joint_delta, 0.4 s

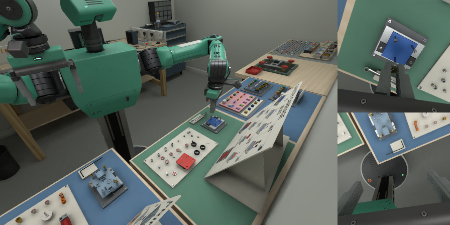R joints 125 46 -79 121 -49 106 -97, 363 -176 341, 0 0 -100, 0 -100 0, 110. L joints 125 83 -122 128 95 -89 74, 413 401 85, 0 0 -100, 50 -87 0, 9. Torso joints 556. Camera 891 -115 556, -71 40 -58, 52 85 -5

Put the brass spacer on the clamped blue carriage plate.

L498504500503491500501491
